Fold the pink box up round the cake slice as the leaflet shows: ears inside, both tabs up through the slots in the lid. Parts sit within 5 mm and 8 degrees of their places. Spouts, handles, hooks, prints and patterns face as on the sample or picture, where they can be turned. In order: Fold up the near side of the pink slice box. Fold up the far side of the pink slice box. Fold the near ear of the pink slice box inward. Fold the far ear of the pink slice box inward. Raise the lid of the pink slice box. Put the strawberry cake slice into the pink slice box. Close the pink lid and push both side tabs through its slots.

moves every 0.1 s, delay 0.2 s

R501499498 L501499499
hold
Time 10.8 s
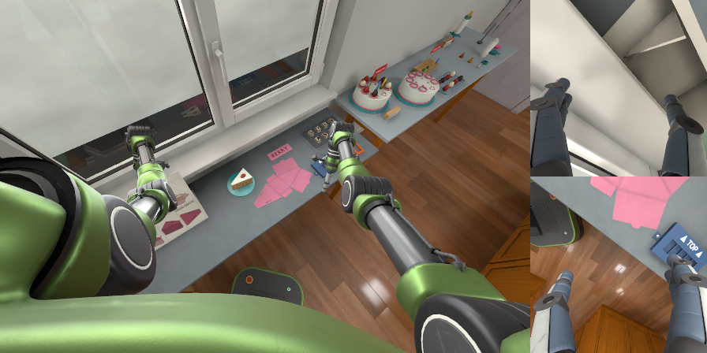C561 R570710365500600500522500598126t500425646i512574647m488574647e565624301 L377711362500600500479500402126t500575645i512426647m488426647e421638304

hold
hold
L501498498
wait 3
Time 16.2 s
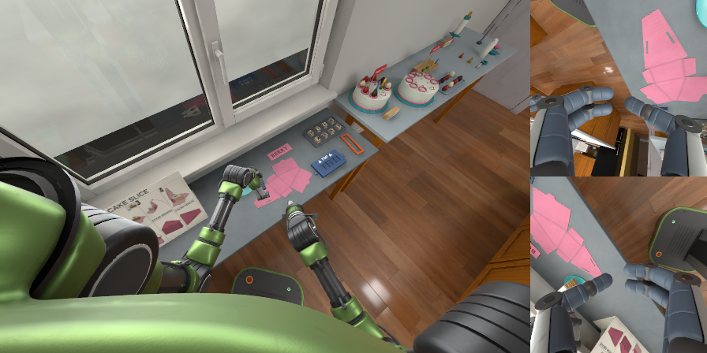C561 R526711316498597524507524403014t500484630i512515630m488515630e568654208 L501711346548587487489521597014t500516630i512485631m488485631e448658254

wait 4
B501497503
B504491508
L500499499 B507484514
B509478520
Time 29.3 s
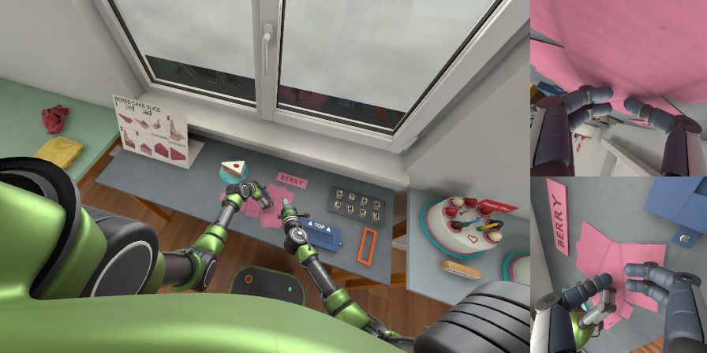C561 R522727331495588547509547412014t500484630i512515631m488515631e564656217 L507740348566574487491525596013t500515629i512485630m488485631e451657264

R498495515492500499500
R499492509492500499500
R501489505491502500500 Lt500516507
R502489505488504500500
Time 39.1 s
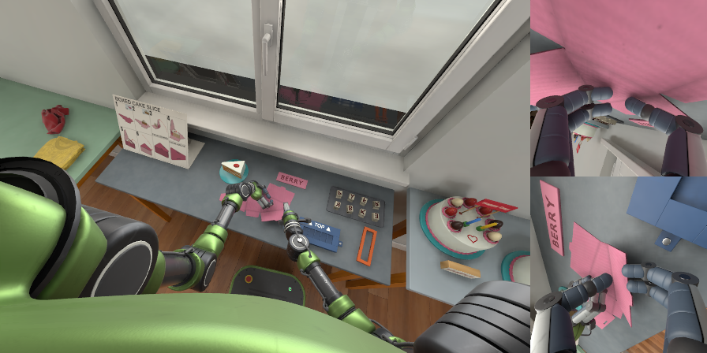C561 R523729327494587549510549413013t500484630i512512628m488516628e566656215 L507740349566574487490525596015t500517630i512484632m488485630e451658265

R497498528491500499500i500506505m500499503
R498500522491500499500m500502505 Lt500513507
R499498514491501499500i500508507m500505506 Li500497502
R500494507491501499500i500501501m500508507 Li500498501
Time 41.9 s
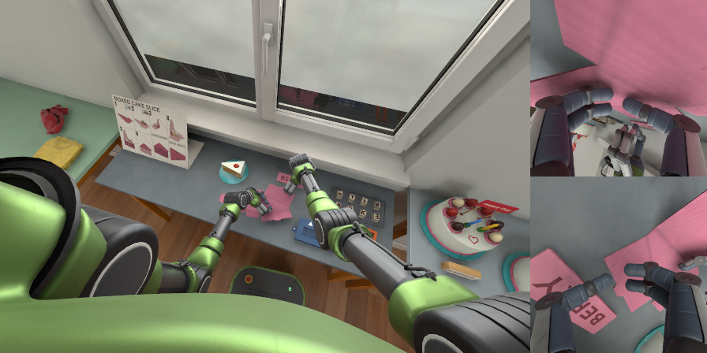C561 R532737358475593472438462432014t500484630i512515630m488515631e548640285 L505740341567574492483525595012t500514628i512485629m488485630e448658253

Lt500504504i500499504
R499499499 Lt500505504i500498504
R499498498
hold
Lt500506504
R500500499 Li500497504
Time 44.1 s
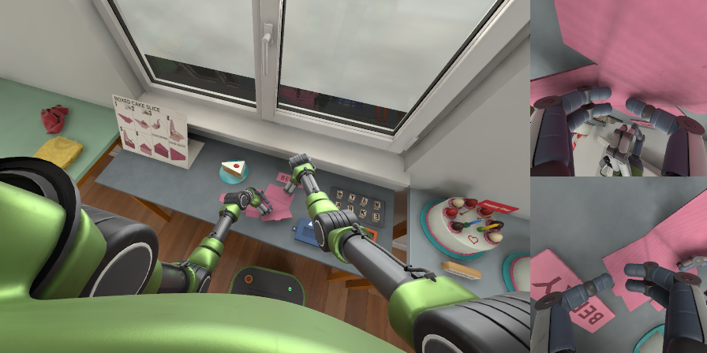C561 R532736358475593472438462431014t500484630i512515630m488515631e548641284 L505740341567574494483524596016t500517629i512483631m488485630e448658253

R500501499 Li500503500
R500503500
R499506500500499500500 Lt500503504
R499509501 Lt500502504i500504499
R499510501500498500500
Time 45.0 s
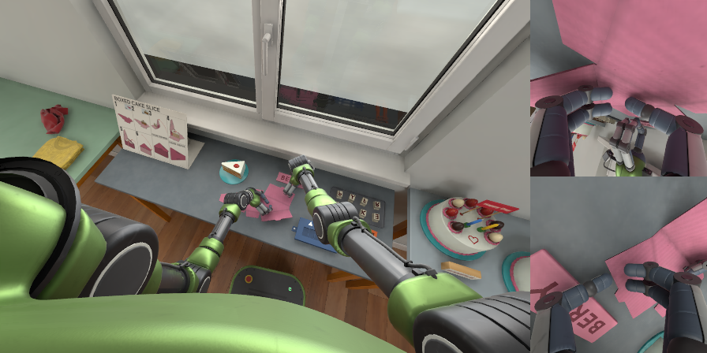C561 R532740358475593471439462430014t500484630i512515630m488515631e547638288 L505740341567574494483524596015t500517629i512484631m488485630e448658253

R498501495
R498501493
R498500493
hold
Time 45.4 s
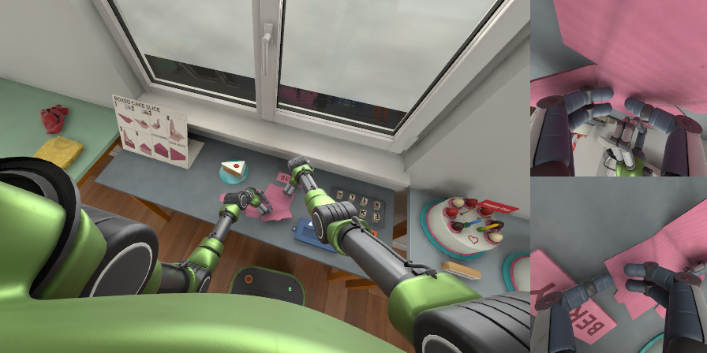C561 R531741358475593472439463430014t500484629i512515630m488515631e547638288 L505740341567574494483524596014t500516629i512485631m488485630e448658253

hold
R500500496499500501500
R500497496497500503500t500502500
R500493496495500504500
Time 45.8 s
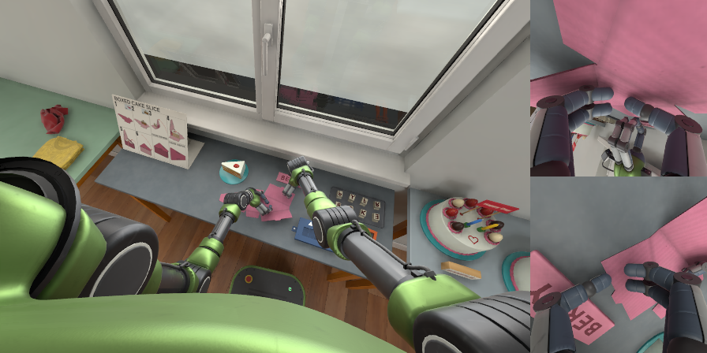C561 R531740357475593472439463430016t500482630i512515630m488515631e547639286 L505740341567574494483524596014t500516629i512485631m488485630e448658253

R499489496493500506500
R498486495493500506500t500504499
R498485494493500506500t500505498
R497484492494500504500t500506498 Li500502500
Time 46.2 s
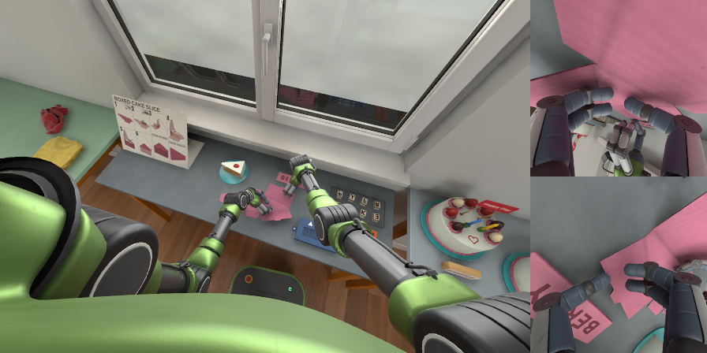C561 R531738356471590467441456432017t500481631i512515630m488515631e548639287 L505740341567574494483524596013t500516629i512485630m488485630e448658252

R495484489496500503500t500507497
R493483486 Lt500504504
R491483482t500507497
R490484480
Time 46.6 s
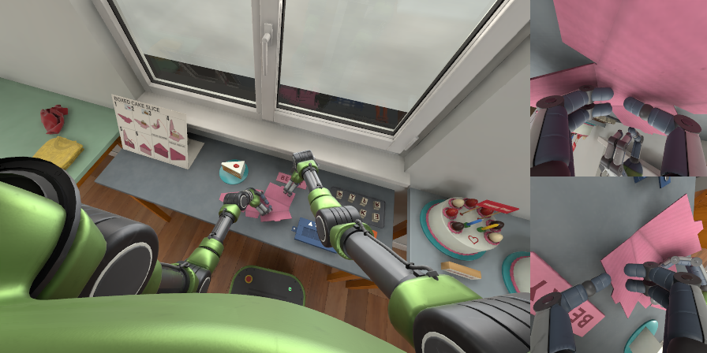C561 R530732354467587462443450435015t500483630i512515630m488515631e549639286 L505740340567574494483524596013t500515629i512485630m488485630e448658252

R489486477500500500500 Lt500505504i500501500
R488490475501500499500t500501501
R488493474501500498500t500499502
R490496478501500498500t500497503 Li500501501
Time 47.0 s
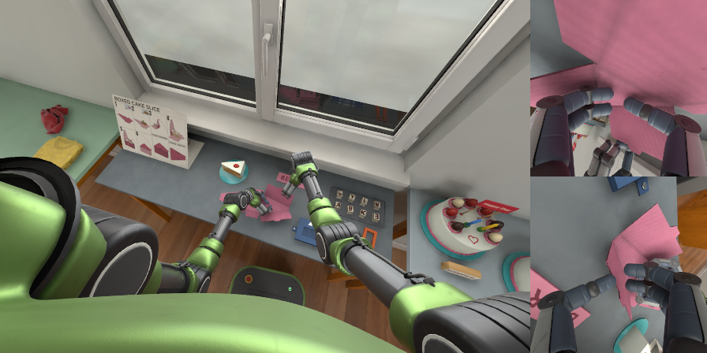C561 R527726349467587463443450434009t500489627i512515630m488515631e549646277 L505740341567574494483524596013t500515629i512485630m488485630e448658253

R493497484502500498500t500497503 Lt500506505
R496495491504500496500t500497502
R498492496507500494500t500493501i500503500m500503500
R498489499511500493500t500484500i500512500m500511500
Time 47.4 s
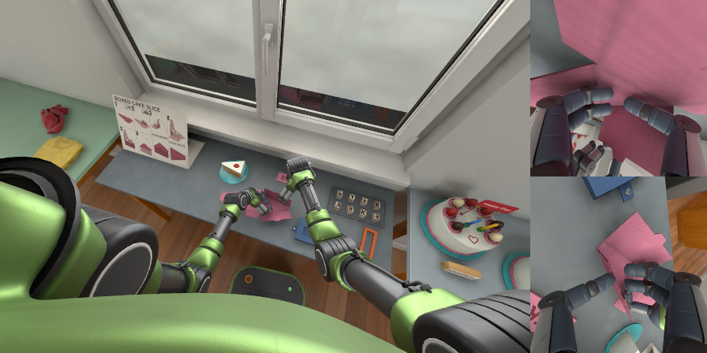C561 R524724342469589465442454433012t500486629i512515630m488515631e549650268 L505740341567574494483524596013t500515629i512485630m488485630e448658253

R498488499514499494500t500480499i500515500m500514500
R497490499515498497500t500481498i500512500 Lt500507504i500500501
R496493499514496502500t500487498 L500510491
R494497500513495506500t500499500 L499504492t500507505
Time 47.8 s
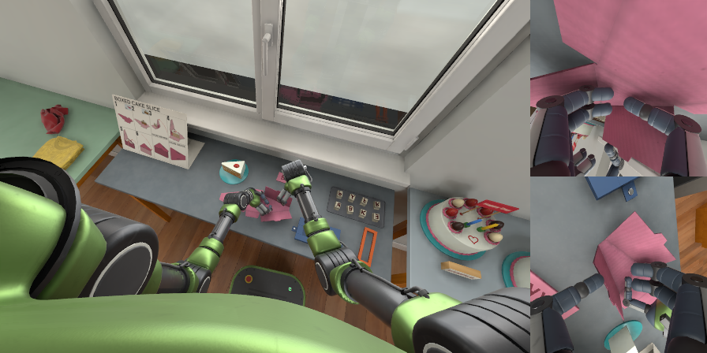C561 R523721342477595477439467427039t500470630i512526631m488525631e549653260 L505740341567574493483524596013t500515629i512485630m488485630e448658253

R493500500513494510500t500505501 L497497493i500499502
R492502500513493511500 L495489494498500501500i500499501
R492502499513493512500t500504500 L493482496499499502500
R492501498513493512500 L492478498502500504500t500501500i500500499
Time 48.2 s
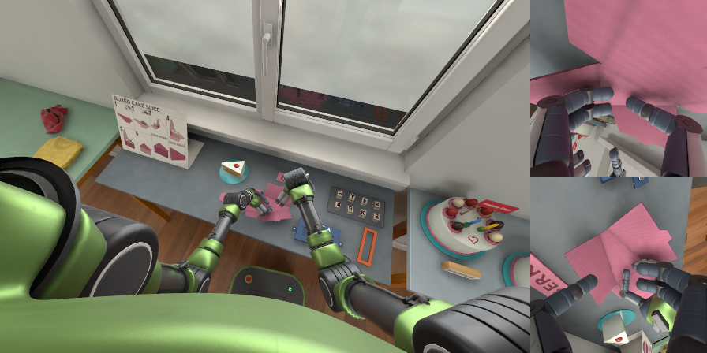C561 R521720342471595491446476419046t500466629i512530631m488529631e550655251 L505739339566574492483525595017t500519632i512485631m488485630e447658252

R493502498513494512500 L490481498505502507500t500496496
R495502498509496508500 L493489498504503506500t500495496
R498501499505498504500
hold
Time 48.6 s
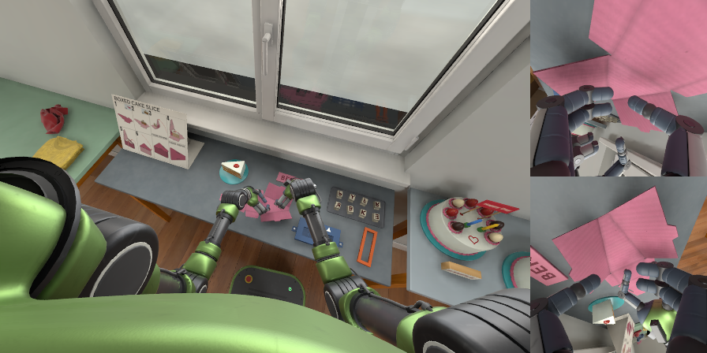C561 R518721342458591502456482412044t500469629i512530631m488530631e553657243 L502732339562578494483521596017t500520632i512485631m488485630e446657247

Lt500499499
hold
hold
R496502499503498503500 L495496497504503506500
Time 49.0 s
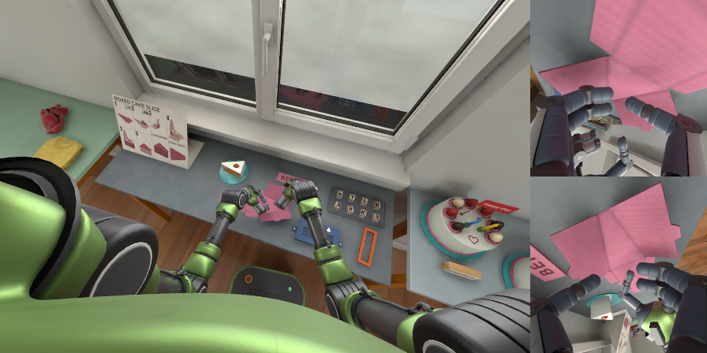C561 R518721342456590504457483411044t500469629i512530631m488530631e554657241 L501732339561579494483520597015t500517630i512485631m488485630e446657247

R491506499506496506500 L490494496508506512500
R486511499508496507500 L487493495511508516500
R483514499507496506500 L486494495512508517500
R480517500505497504500 L486495494512508518500
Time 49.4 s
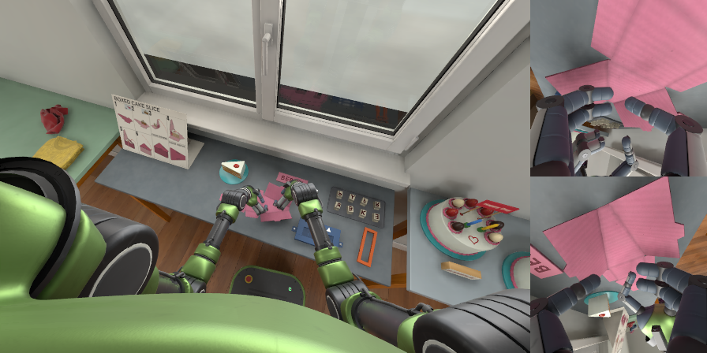C561 R516722342453588506460485409044t500469629i512530631m488530631e554657240 L499731338554584496486514598014t500516629i512485631m488485630e445657245

R478520501503498503500 L486495494511508518500
R477523501 L486496493511508517500
R477524500 L486496494511509517500
R480522500 L486496494511509517500
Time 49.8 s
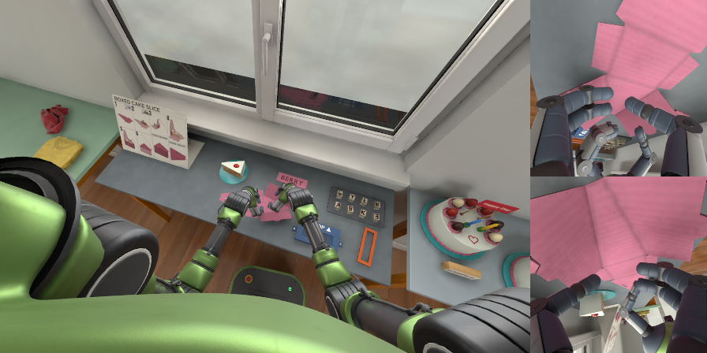C561 R509728343448585509464488407044t500469629i512530631m488530631e554657240 L493730337535594504495498600014t500516629i512485631m488485630e442656240

R486520500 L486496493511508517500
R492517500 L487500491510507516500
R497515500 L488505488509507514500
R499513499 L490513486507506511500
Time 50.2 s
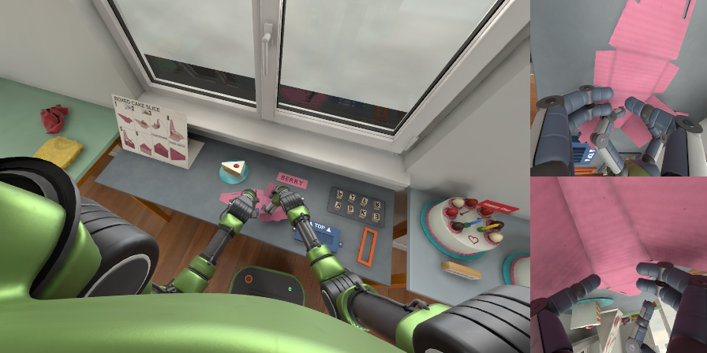C561 R502736343448585509464488407044t500469629i512530631m488530631e552657244 L488728335516598514507485599014t500516629i512485631m488485630e439655236

R500512499 L492519483505504507500
R500509499 L495519484503502504500
R501509498 L497516486
Rt500498502 L499510492
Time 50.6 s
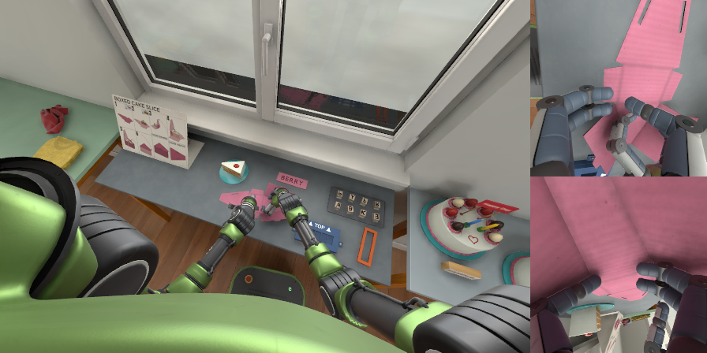C561 R502740344448585510464489407042t500470628i512530631m488530631e551656247 L484733331505598521515478596014t500516629i512485631m488485630e435654234

L499505496
Rt500497503
Ri500499501
Rt500496504
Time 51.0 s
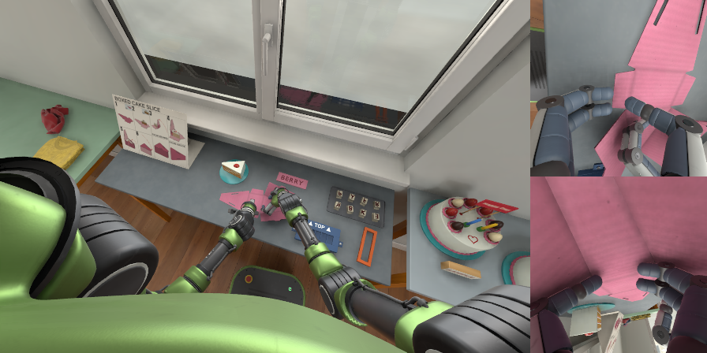C561 R502740345448585511464490407042t500471628i512531630m488530631e551656248 L484736328504597522516478596014t500516629i512485631m488485630e433654234

R500508496t500495504
Ri500498501
Rt500494504 L501500501
Ri500498501 L501500502
Rt500493504i500498501
hold
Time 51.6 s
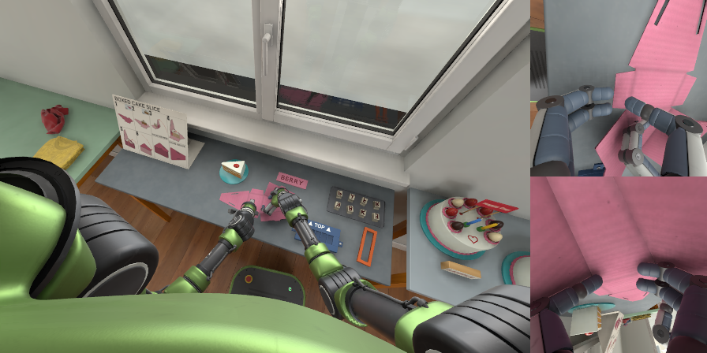C561 R502740345448585511464490407042t500471629i512531630m488530631e550656248 L484737328504597522516478596014t500516629i512485631m488485630e433654234

Rt500492504i500498501
hold
Rt500492504i500498501
Rt500491504 L500501501
L499503501
L499506501500501500500
Rt500491504 L499509500
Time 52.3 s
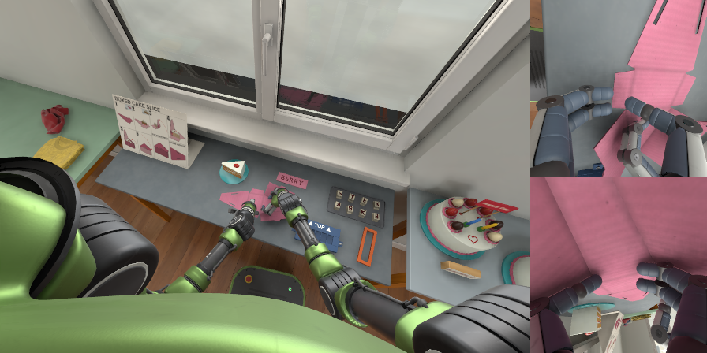C561 R502740345448585511464490407042t500470629i512530631m488530631e551656248 L484737329504597522516478596014t500516629i512485631m488485630e433654234

L499511501500502500500
Rt500490504 L498511501500502500500
Ri500499500 L499508501
L499505500
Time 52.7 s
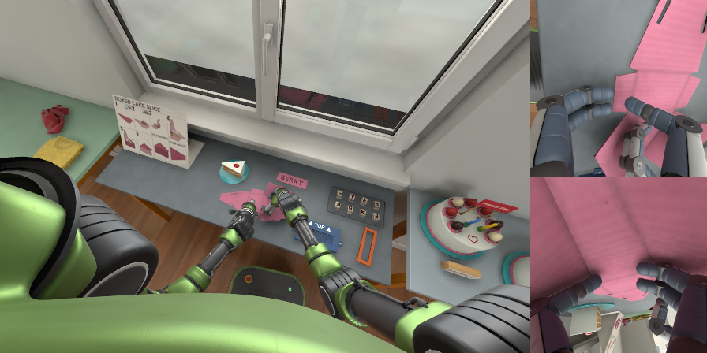C561 R502740345448585511464490407042t500470629i512530631m488530631e551656248 L484739329504597522517478596014t500516629i512485631m488485630e434654234

L500502502
Rt500489504 L501501504
L501500506
L501500507
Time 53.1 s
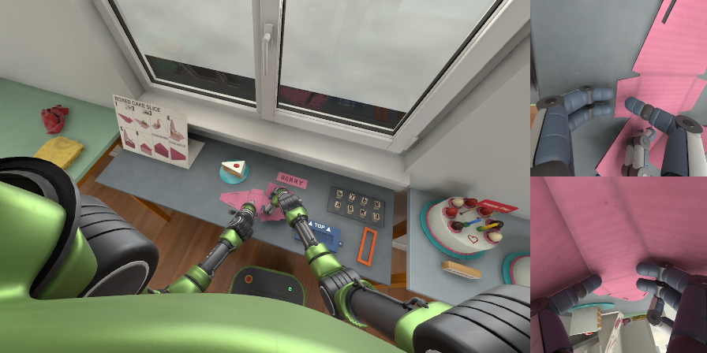C561 R502740345448585512464490407042t500470629i512530631m488530631e551656248 L483741329504597522518477596014t500516629i512485631m488485630e435654235

L501500506
hold
Rt500489504 L501500503502500500500
Rt500488505 L500498503505500499500
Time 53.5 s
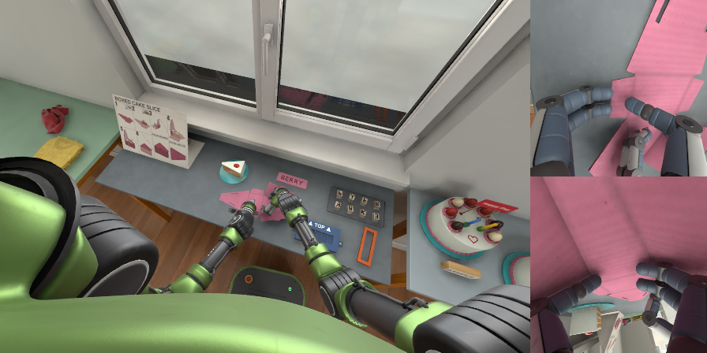C561 R502740345448585512464491407042t500470629i512529631m488530631e551656248 L483741331504597522518477596015t500516629i512484631m488485630e436655236

Ri500500501 L500495503510500498500
Ri500501500 L500492504515500497500i500503499
L502489505518500497500i500504499
L503487508517501497500i500505498
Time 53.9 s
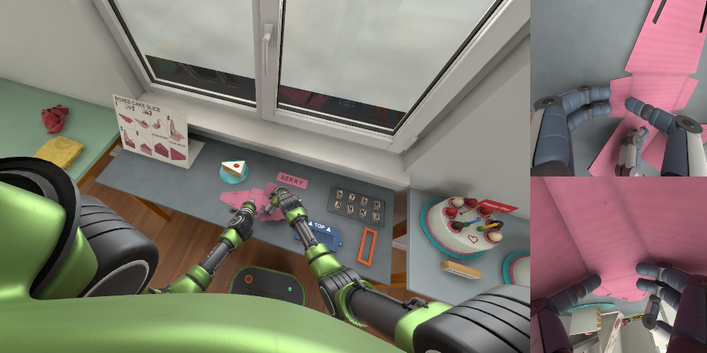C561 R502740345448585512464491407043t500469629i512529631m488530631e551656248 L483740331505596527518472594016t500516629i512482632m488485630e435654235

Rt500489504 L504488513514501497500i500506498
L504492516509501498500i500502499
L504497518504500499500
L504502519500500500500i500498500
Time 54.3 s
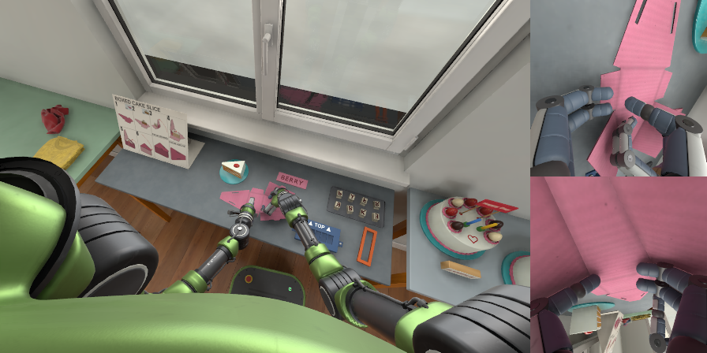C561 R502740345448585512464491407044t500468630i512530631m488530631e551656248 L484736334509589545517454587014t500516629i512486630m488485630e432653233

Rt500490504 L503505516
L502506512498500501500
L501500508496499501500
L500492507492499502500
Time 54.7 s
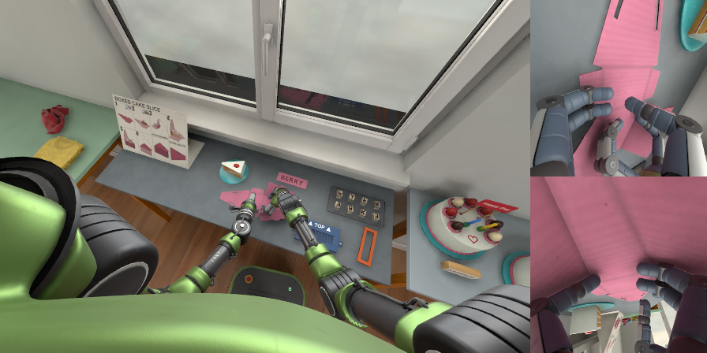C561 R502740345448585512464491407044t500468630i512530631m488530631e551656248 L485736340510587548517451586014t500516629i512485630m488485630e435655236

L501487509488499502500
L502485512484498502500
L504489515481498502500
L505493517479497502500
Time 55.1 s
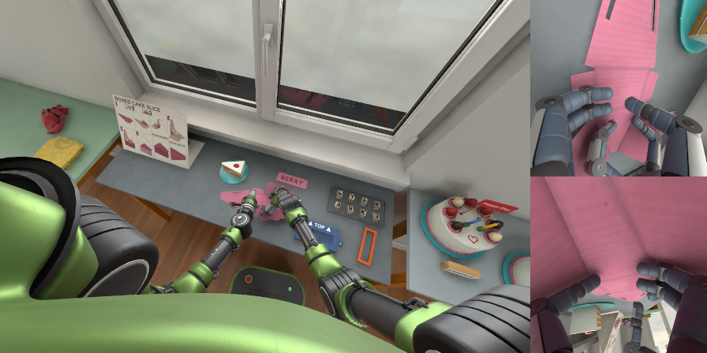C561 R502740345448585512464491407044t500468630i512530631m488530631e551656248 L485734343507591541516458589014t500516629i512485630m488485630e437655238

L506498518478497502500
Rt500491503 L506499519477496502500
L506500520477496502500
L506500521477495502500
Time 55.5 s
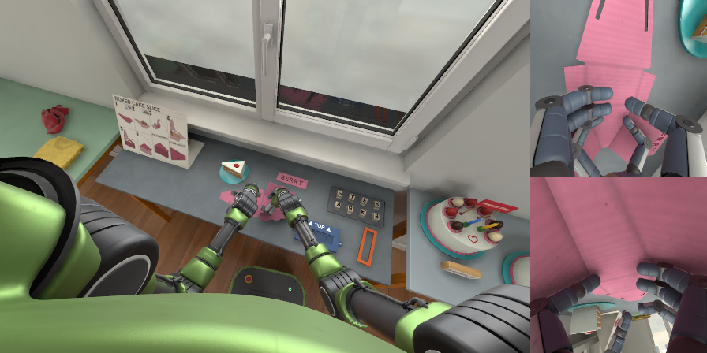C561 R502740345448585512464491407044t500468630i512530631m488530631e551656248 L487731348504598519513480597015t500516629i512485630m488485630e444657246

L505500521477495502500
L505500521478495502500
L504501521479496502500
L504504521480496502500
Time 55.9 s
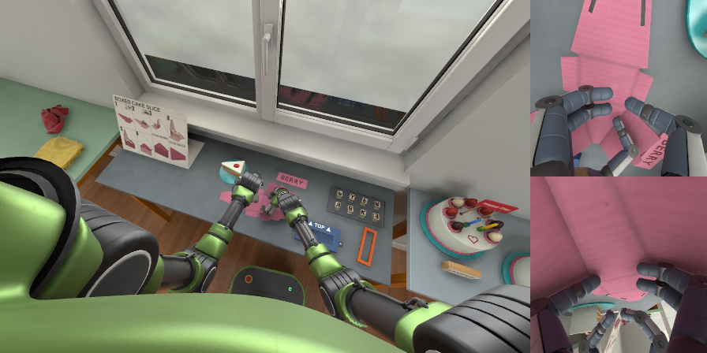C561 R502740345448585512464491407044t500469629i512530631m488530631e551656248 L488732354501600492508508599015t500516629i512485630m488485630e452657264

Rt500491504 L504508519484497502500
L503512516490498501500
L502512511495499501500
L501508506
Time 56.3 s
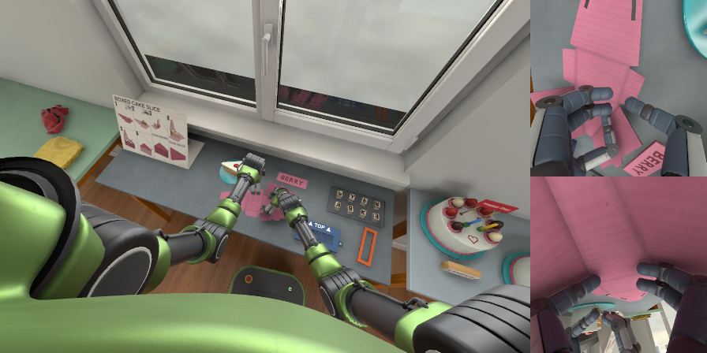C561 R502740345448585512464491407044t500469629i512530631m488530631e551656247 L490733360500595468503532595015t500516629i512485630m488485630e459653283

Ri500499500
Rt500490504
hold
hold
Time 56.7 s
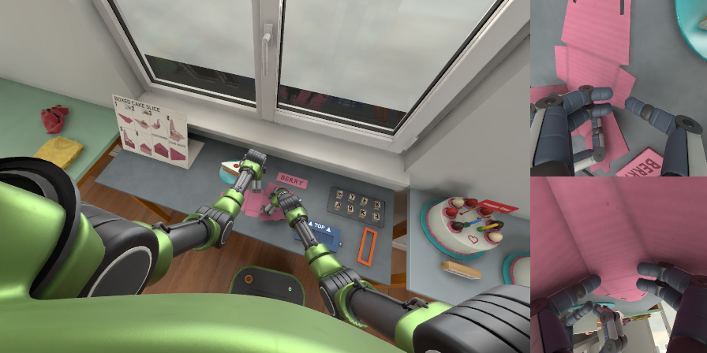C561 R502740345448585512464491407043t500469629i512530631m488530631e551656247 L490736363499593464502536593015t500516629i512485630m488485630e462650290

L500495500
L500490500
L500482498501500500500
L499476496502500500500
L498476490505502499500
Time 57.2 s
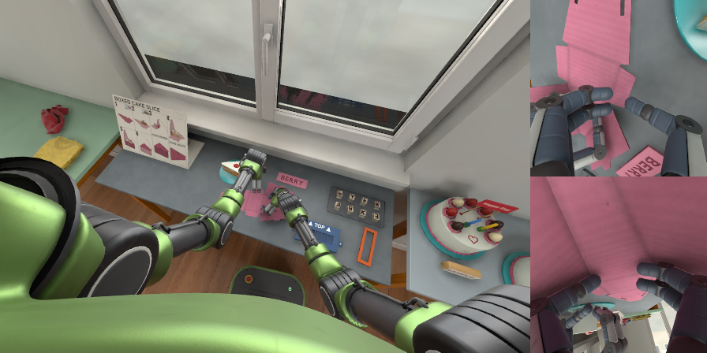C561 R502740345448585512464491407043t500469629i512530631m488530631e551656247 L490735363499593464502536593015t500516629i512485630m488485630e461650289

L497480485509503499500
L495489476513504499500
L493495470517505498500
Rt500490505 L492501466519506498500
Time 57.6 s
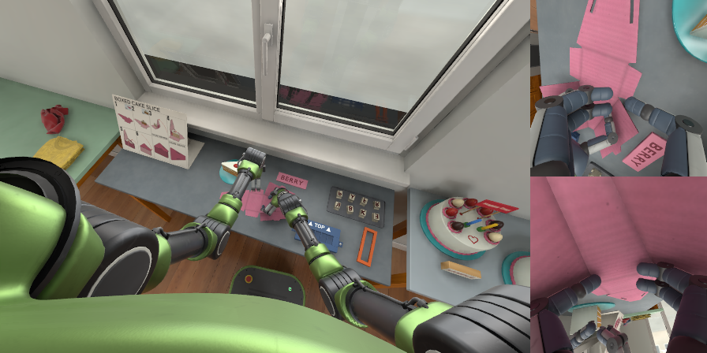C561 R502740345448585512464491407043t500469629i512530631m488530631e551656247 L490727360500595470503530595015t500516629i512485630m488485630e459654281

L492503465520507498500
L492504465521507498500
L491504465521507498500
Rt500490504 L492507465519506497500
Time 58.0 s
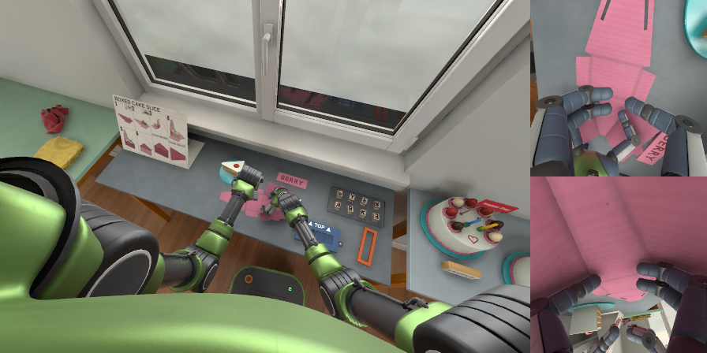C561 R502740345448585512464491407043t500469630i512530631m488530631e551656248 L488726350500600491510509599015t500516629i512485630m488485630e451658260

L493512466516505498500
L493518468512504498500
Rt500490504 L494522472509503499500
L495522478
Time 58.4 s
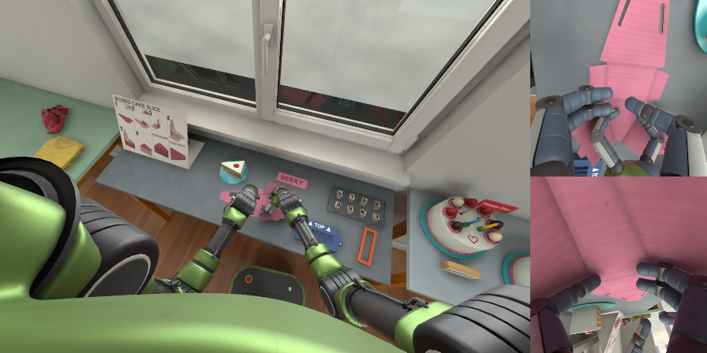C561 R502740345448585512464491407043t500469630i512530631m488530631e551656248 L485728339503599514518486597015t500516629i512485630m488485630e440656240

L497518485
L498512492
hold
hold
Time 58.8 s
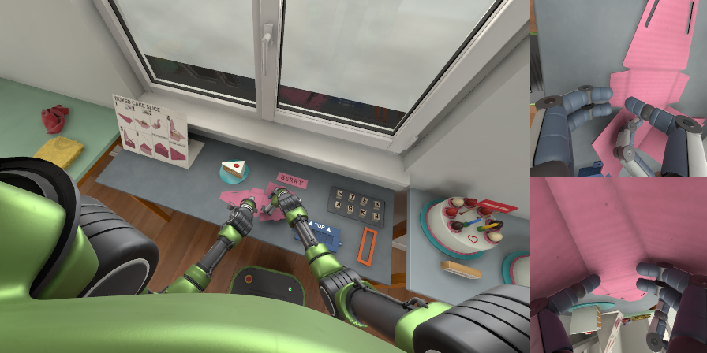C561 R502740345448585512464491407044t500469630i512530631m488530631e551656248 L483735330504597522520478595015t500516629i512485630m488485630e435654233

hold
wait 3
L500500502
hold
hold
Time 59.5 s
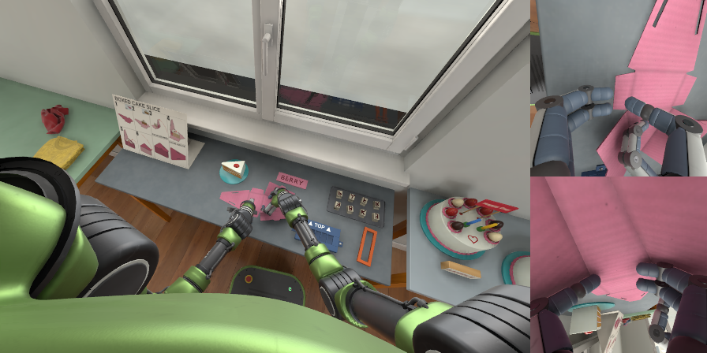C561 R502740345448585512464491407044t500469630i512530631m488530631e551656248 L483737329504597522520478595015t500516629i512485630m488485630e434654233

L501501501
Rt500491503
hold
hold
L500502500
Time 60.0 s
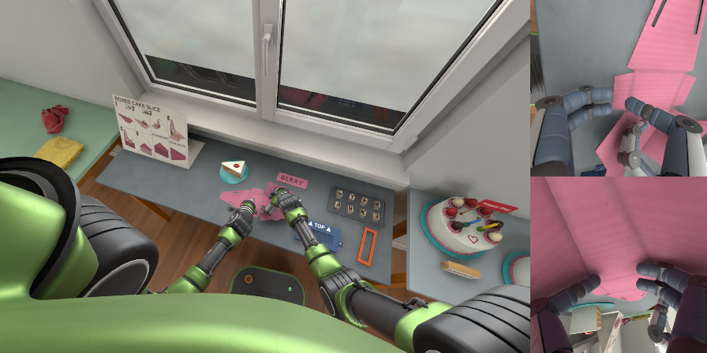C561 R502740345448585512464491407044t500469630i512530631m488530631e551656248 L483737330504597522520478595015t500516629i512485630m488485630e435654233

L500504500
Ri500501500 L500507501
L500509502
L500511502
Rt500492504 L500511501
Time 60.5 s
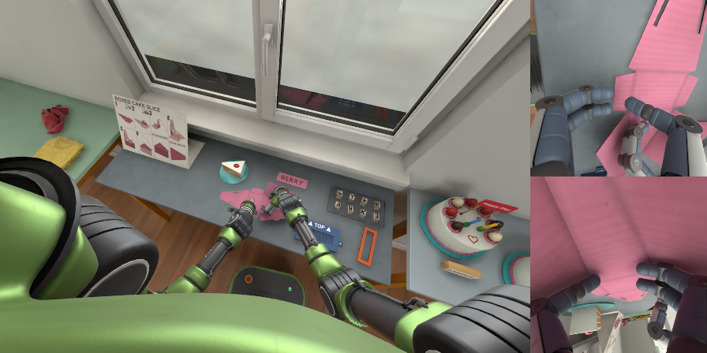C561 R502740345448585512464491407044t500468629i512530630m488530631e551656248 L483738330504597522520478595015t500516629i512485630m488485630e435654234

L500508501
hold
L501501502
L501501504
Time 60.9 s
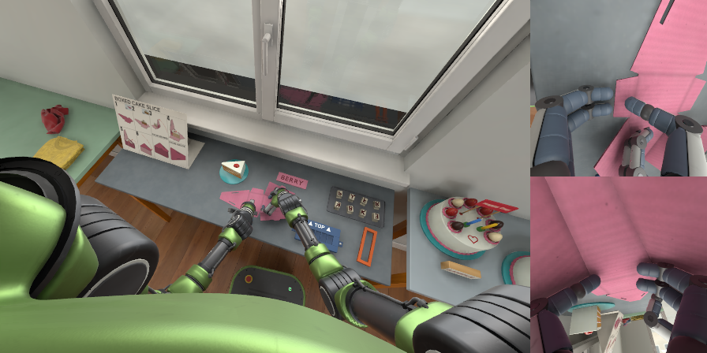C561 R502740345448585512464491407044t500469629i512530630m488530631e551656248 L483741330504597522520478595015t500516629i512485630m488485630e436655235

L502501506i500500501m500500501
L502501507
L501501506i500501501
hold
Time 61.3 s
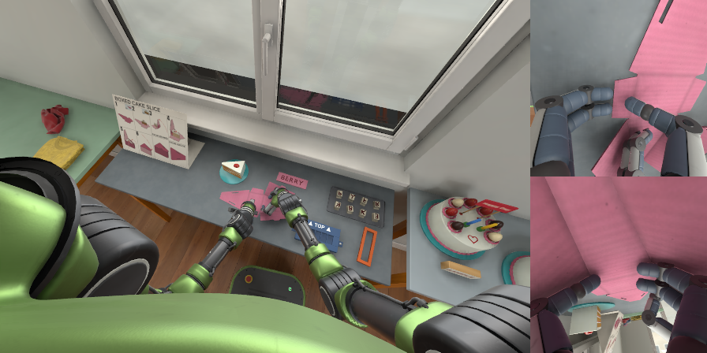C561 R502740345448585512464491407044t500469629i512530630m488530631e551656248 L483741331504598522520478595015t500516629i512485630m488485630e436655236

L500501503502501500500
L500500503504500499500m500502500
L500497504509500498500
L500493505514500497500
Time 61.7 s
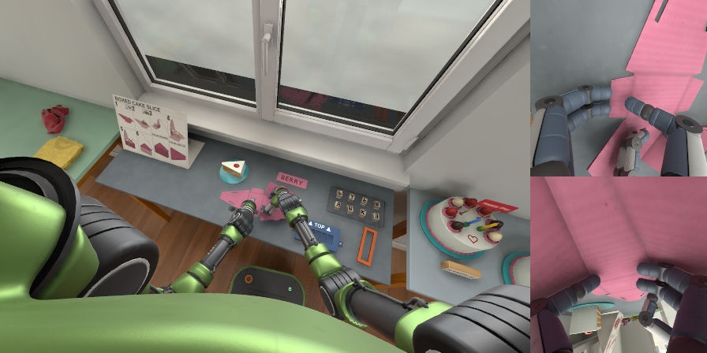C561 R502740345448585512464491407044t500468630i512530630m488530631e551656248 L483741332504597522520478595016t500516629i512484631m488484631e437655237

Rt500493504 L501490506517500497500i500503499m500503499
L502488508518501496500m500504498
L504487511515501496500i500504498m500505498
Rt500496502 L506488515511501497500
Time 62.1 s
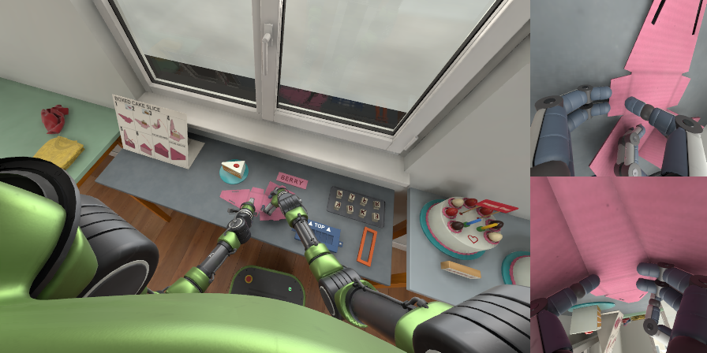C561 R502740345448585512464491407045t500468630i512530630m488530631e551656248 L483739333507594535519465592017t500516629i512483632m488482632e434654233

Rt500502499i500498499m500498499 L507493519i500504498m500505498
Rt500506498i500496499m500496499 L504500519i500500499m500501499
Rt500507498i500495499 L503504517500500500500i500499500m500499500
Rt500501501i500501501m500502500 L503505513498500500500m500498501
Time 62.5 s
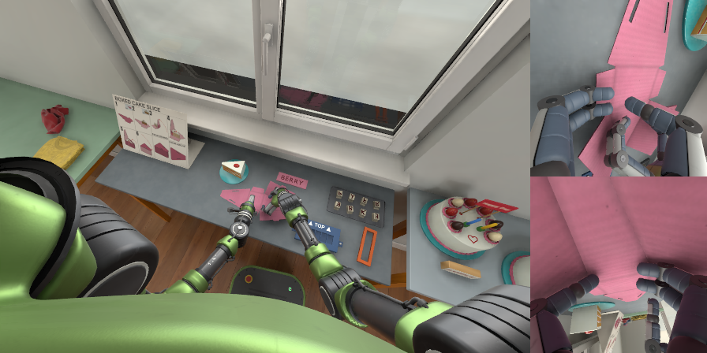C561 R502740345448585512464491407046t500467630i512530630m488529631e551656248 L485735337510587548518451585013t500516629i512486630m488487630e434654233

L502503508497500501500i500499501
Rt500498503 L501499505496500501500
Ri500503502 L500494504494499501500
Rt500498503 L500488506492499502500
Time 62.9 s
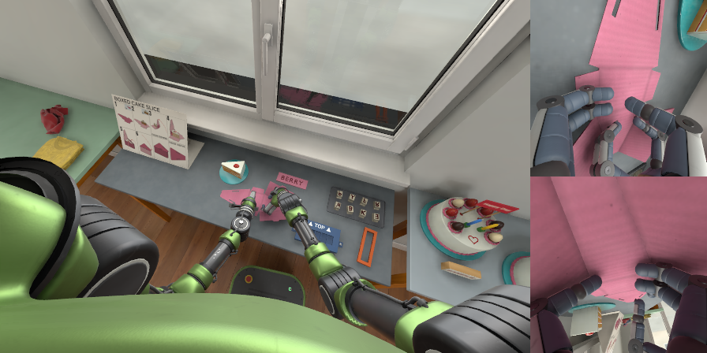C561 R502740345448585511464490407040t500470628i512528629m488528630e550656248 L485737342510588546518452586014t500516629i512486630m488486630e437655236

Rt500498503i500504502 L501486508489498502500
Rt500497503i500504502 L503488510485498502500
Rt500497504 L505491513482498502500
Ri500504502 L506495516480497502500
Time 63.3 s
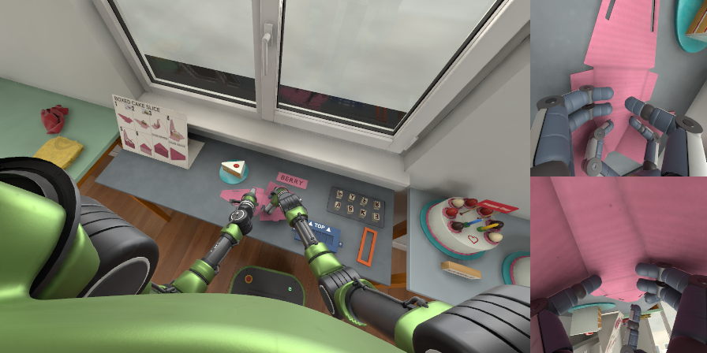C561 R502740345448585511464490407042t500470628i512529630m488530630e550656248 L485734344508592539518460590014t500516629i512485631m488485631e438656238

L506498517478497503500
Rt500496503i500503502 L506500518478496503500
Rt500496503 L505499519478496503500
L505500519479495502500
